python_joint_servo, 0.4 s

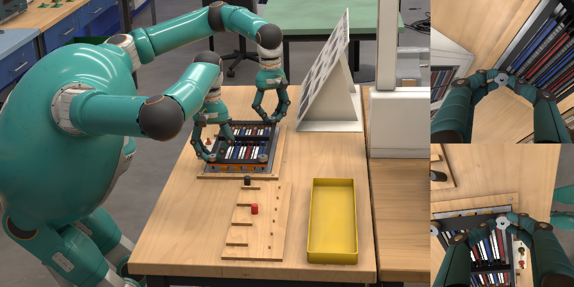R joints 113 75 -64 129 -75 93 90, 391 -166 51, -1 0 -100, -99 14 1, 14, tips 0 -18 145, 12 15 146, -12 13 146. L joints 126 54 -83 92 -76 89 -87, 538 93 50, 0 1 -100, -88 -48 0, 14, tips 0 17 145, 12 -14 146, -12 -13 145. Torso joints 364. Base. Camera 575 -1830 779, -10 92 -39, 100 8 -6
right.servo_j([1.966, 1.306, -1.123, 2.259, -1.310, 1.627, 1.563])
right.gripper.move(0.014)
right.move_thumb(0.000, -0.018, 0.145)
right.move_index(0.012, 0.015, 0.146)
right.move_middle(-0.012, 0.013, 0.146)
left.servo_j([2.195, 0.946, -1.445, 1.599, -1.327, 1.549, -1.516])
left.gripper.move(0.014)
left.move_thumb(0.000, 0.017, 0.145)
left.move_index(0.012, -0.014, 0.146)
left.move_middle(-0.012, -0.013, 0.145)
torso.move(0.364)
base.move(0.000, 0.000, 0.000)

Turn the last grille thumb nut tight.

right.servo_j([1.991, 1.317, -1.153, 2.261, -1.303, 1.610, 1.642])
right.gripper.move(0.000)
right.move_thumb(0.000, 0.015, 0.126)
right.move_index(0.012, -0.011, 0.134)
right.move_middle(-0.012, -0.011, 0.134)
left.servo_j([2.193, 0.943, -1.440, 1.593, -1.330, 1.554, -1.588])
left.gripper.move(0.000)
left.move_thumb(0.000, -0.013, 0.127)
left.move_index(0.012, 0.011, 0.134)
left.move_middle(-0.012, 0.010, 0.134)
